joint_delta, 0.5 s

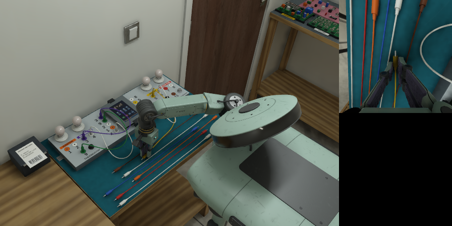R joints 67 100 -73 129 -71 97 -37, 575 -1 882, 0 0 -100, 98 21 0, 12. Torso joints 584. Base. Camera -166 676 2112, 48 -52 -70, -70 -71 5

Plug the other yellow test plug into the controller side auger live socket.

R500565557447567536576498 B500500500
